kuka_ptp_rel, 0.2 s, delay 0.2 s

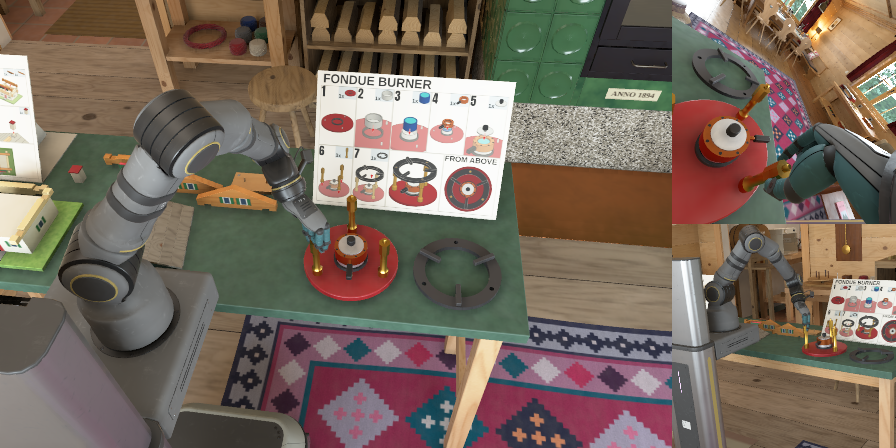R joints 80 33 52 122 112 -71 -35, 286 -260 108, 1 0 -100, -67 -75 -1, 13, tips 12 21 105, 13 57 105, 6 36 58. Torso joints 572. Base. Camera -402 -422 936, 66 12 -74, 14 -99 -3

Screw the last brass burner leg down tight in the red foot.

PTP_REL {A1 1.67, A2 -2.01, A3 0.29, A4 2.12, A5 -2.72, A6 4.16, A7 -2.02}
GRIP(5.8)
SET_thumb({thumb_x 0.4, thumb_y 4.1, thumb_z 0.0})
SET_index({index_x 0.0, index_y -2.8, index_z 0.0})
SET_middle({middle_x -0.5, middle_y 0.0, middle_z 1.9})
